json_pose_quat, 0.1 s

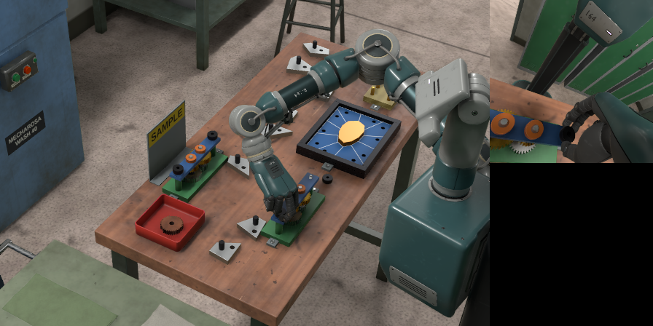R 409 33 85, -1 1 -100, -99 16 1, 17, tips 12 31 124, 25 63 126, 7 63 125, -10 40 63, -21 39 57. Base. Camera -361 1112 1347, 48 -59 -65, -76 -65 3
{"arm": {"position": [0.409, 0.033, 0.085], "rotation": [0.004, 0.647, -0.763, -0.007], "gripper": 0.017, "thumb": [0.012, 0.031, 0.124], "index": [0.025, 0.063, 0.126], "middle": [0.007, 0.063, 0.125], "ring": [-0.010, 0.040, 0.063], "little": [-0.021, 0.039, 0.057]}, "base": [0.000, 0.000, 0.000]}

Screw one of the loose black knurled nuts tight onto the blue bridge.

{"arm": {"position": [0.409, 0.032, 0.085], "rotation": [0.003, 0.485, -0.875, -0.008], "gripper": 0.002, "thumb": [0.018, 0.058, 0.113], "index": [0.021, 0.047, 0.120], "middle": [0.005, 0.050, 0.119], "ring": [-0.010, 0.040, 0.061], "little": [-0.021, 0.039, 0.055]}}
